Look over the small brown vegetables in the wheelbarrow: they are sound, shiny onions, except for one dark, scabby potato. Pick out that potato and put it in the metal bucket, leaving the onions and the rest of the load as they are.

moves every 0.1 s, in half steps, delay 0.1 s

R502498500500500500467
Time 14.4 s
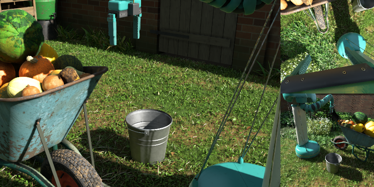C522 R492566516500600500559500580110e531508554

R493506507
R473514516
R454524530
R437528538e468520503
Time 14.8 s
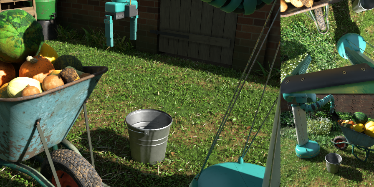C522 R488568519501600500559499580110e529508554

R425534543501496508500e468534505
R418540547504490518500
R416534550504486528500
R416534550505484532500
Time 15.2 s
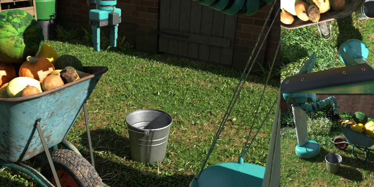C522 R472576528494600501555503583077e523512555

R420534545505482532500e491556535
R423534539505482534500e495576535
R431532534505482534500e501574536
R440526527503484532500
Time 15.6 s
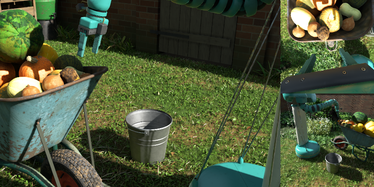C522 R455583537472596503543510590077e521523562

R457522518502486526500
R471516509502488522500
R482512504501492514500
R490510503
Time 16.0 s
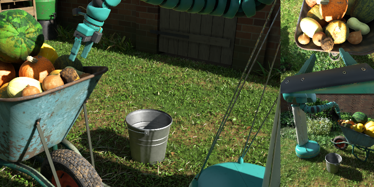C522 R447588541456590501532515594077e523532567

hold
R500500498500500502500
hold
hold
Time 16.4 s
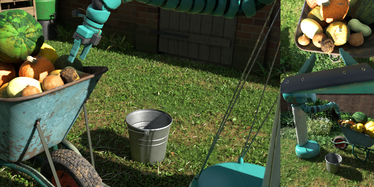C522 R446589541455589501532515594077e523533568

hold
hold
hold
R504498498
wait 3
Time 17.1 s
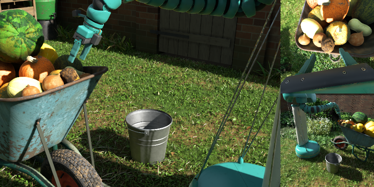C522 R446589540455589501531515594077e523533568

R494514499502502502500
R486532499504504504500
R480542498504504504500
R478546502504506504500
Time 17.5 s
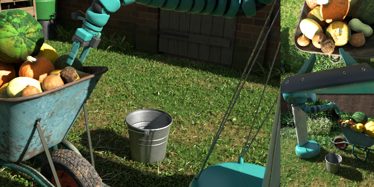C522 R444592540454589503533514594077e522534566

R478544502
R480540502
R482534504
R488528503
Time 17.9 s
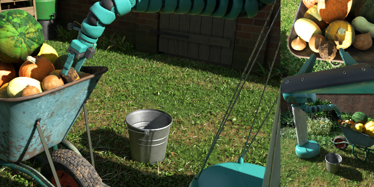C522 R439602541453588506535513593077e519538562

R494518503
R496508502
hold
R500500500
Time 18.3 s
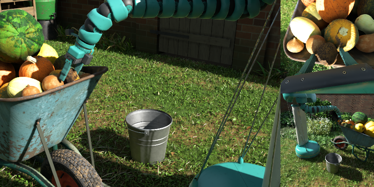C522 R437607541453588506535513593077e518541560

hold
hold
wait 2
R502498502502500500496
hold
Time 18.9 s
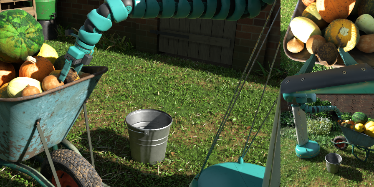C522 R437607541452588506535513593077e518542560

hold
hold
hold
R500498500500502500496
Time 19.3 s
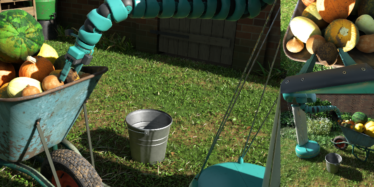C522 R437607541453588506534512593073e518541559

hold
R502498502500500500496
hold
R500500500500500500496
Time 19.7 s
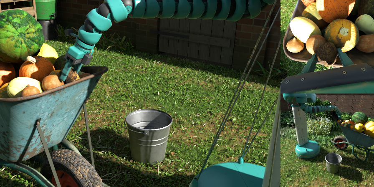C522 R437607541453588506535512593065e518541559

R500500500
R500498500500502502496
hold
R500498498500500500496
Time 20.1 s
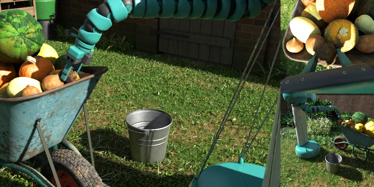C522 R437607541453588506535512593060e518541560

R500498498500500500500
R500498498500500502496
hold
hold
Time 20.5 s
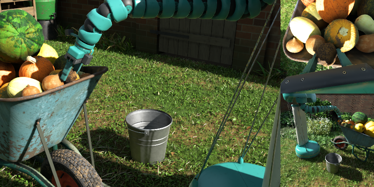C522 R437607541453588506535512593060e518541559

R502486500
R506470501
R513452507
R520442516
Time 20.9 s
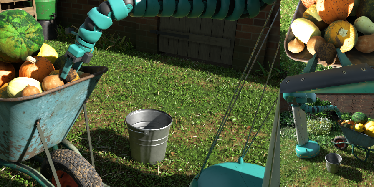C522 R437604542452588506535512593060e518540561

R525438534498500498500e512456549
R533440551497500494500
R539446573499500492500
R542458587497498490500
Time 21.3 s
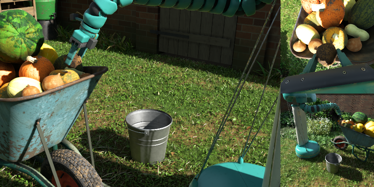C522 R442592548453588506535512593060e522531570

R543474597497498488500
R541484599497498488500
R543498601499500488500
R543504597499500490500
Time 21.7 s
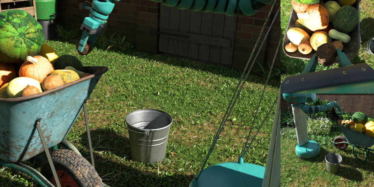C522 R451586568459591504535511593060e526532589

R533508573
R520504548500498496500e513526531
R515506535500498496500e507546505
R515508535500500496500e506550495
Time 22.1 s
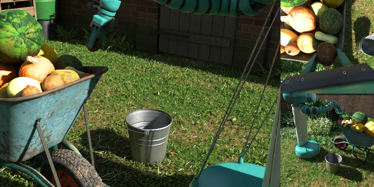C522 R457587584464593504535510593060e531536601

R515508535500502496500e507542491
R520512546500500496500e510542495
R530520566499500494500e514548499
R537528583499500492500e514552501
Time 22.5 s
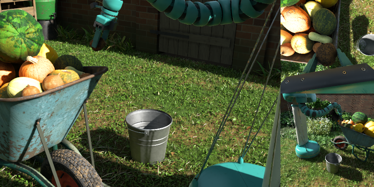C522 R461589593466594503535510593060e533546600

R540534591499500492500e508552503
R540538593499500492500e510544517
R542544593501500492500e513532535
R544546592501500492500
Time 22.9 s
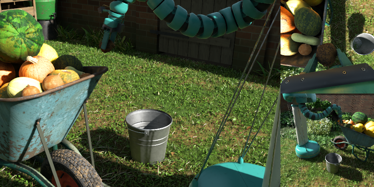C522 R468596611471596501535509593060e536556602

R542548589499500492500
R542548587499500492500
R542552585499500492500
R541556583499498492500
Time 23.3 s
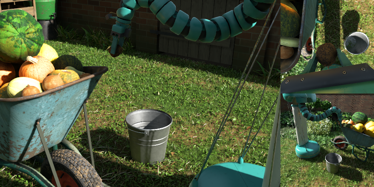C522 R477606630476597501535508593060e540562611

R541558581499498492500
R543560579499500492500
R543562577499500492500
R542566573499500492500
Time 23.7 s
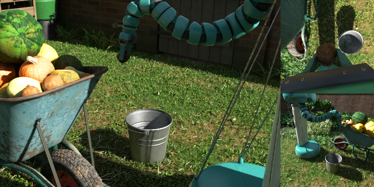C522 R486619648482598500535507593060e543570621

R542568571499500492500
R542568567499498494500e523534558
R542570569499498494500e526534562
R540572565499500494500e528530566
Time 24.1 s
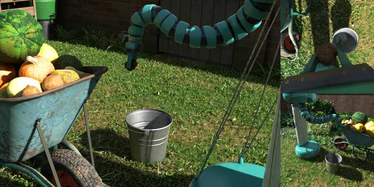C522 R495634663488599499535506594060e547579633

R539576557499500492500e530522570
R537574555499500492500e528520568
R539578551499500492500e522524566
R536584547499500492500
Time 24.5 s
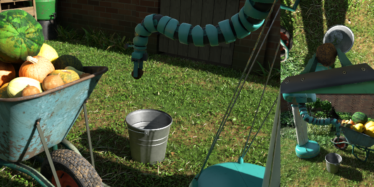C522 R503651676494600497534504594060e553584647

R536588539499498490500
R529584536499498490500
R524580526499498492500e486504547
R516566519499500494500e474504526
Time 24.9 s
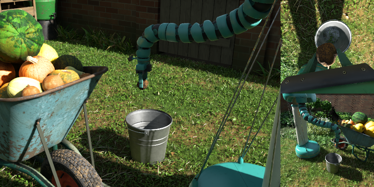C522 R511670685502600496534503594060e554587661

R507544507
R500522502
R500510498
hold
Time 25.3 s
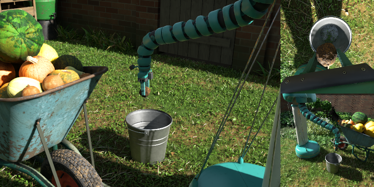C522 R513681689505600495534503594060e550588665

hold
hold
hold
R502496498
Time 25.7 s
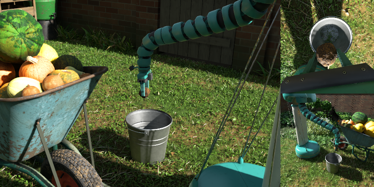C522 R513682688505600495534503594060e550589665

R502498498
R502504498e498506500
R500510498e498514500
R500518498e500522500
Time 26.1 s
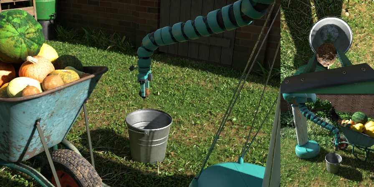C522 R513683688505600495534503594060e550589665

R500524498e500528500
R502530498e500534500
R502536498e498540498
R500544500e494544497
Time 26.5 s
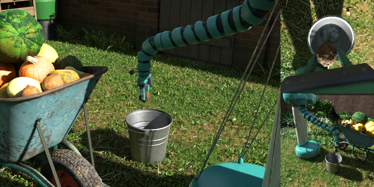C522 R513689688505600495534503594060e550595665

R500550498e492548497
R500548498e494548497
R500544498e498546498
R500542498e500546500
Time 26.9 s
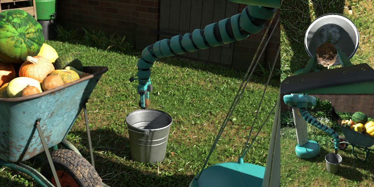C522 R513700688505600495534503594060e549605664

R502540498e502546502
R502542500e500546500
R502542500e498544498
R500538498e498542498
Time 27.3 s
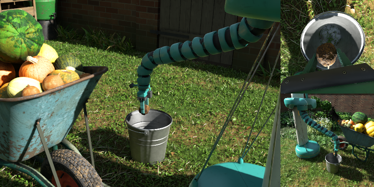C522 R513710688505600495534503594060e549615664

R500534498e502540502
R502538498e502542502
R502540498e500542500
R500538498e500542500
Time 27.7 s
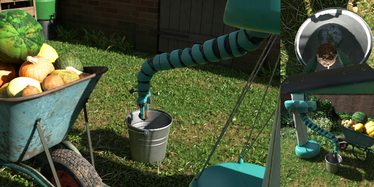C522 R513718688505600495534503594060e549624664

R500540500e500544500
R502544500e500546500
R502544498e498546498
R500540498e498544498
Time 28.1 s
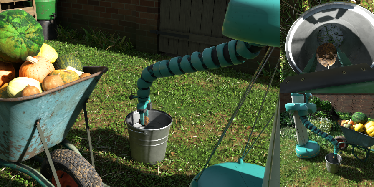C522 R513728688505600495534503594060e549633664

R500538498e500542500
R502540500e500544500
R502540500e500544500
R500538498e500542500
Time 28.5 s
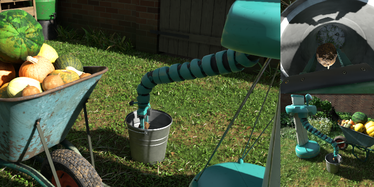C522 R513737688505600495534503594060e549642664

R500540498e500544500
R500542500e500546500
R502542500e500546500
R502540500e500544500
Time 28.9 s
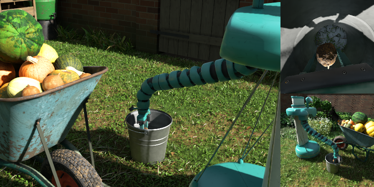C522 R513747688505600495534503594060e549652664

R500540498e500542500
R500542498e500544498
R500540500e500544500
R500538500e502544500
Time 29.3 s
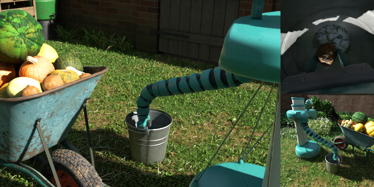C522 R513756688505600495534503594060e549661664

R502540500e502546500
R502540498e502544500
R502542498e500544500
R500542500e498544498
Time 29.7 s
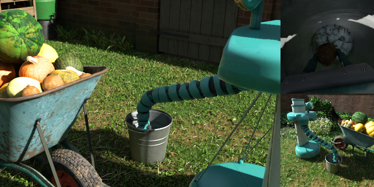C522 R513765688505600495534503594060e549670664

R500540500e500544500
R500534500e504540504
R502528500e508536505
R500520500e504528502
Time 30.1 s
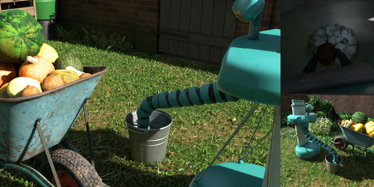C522 R513774688505600496534502594060e549679665

R500512498e502518500
R502506500
R502502500
hold
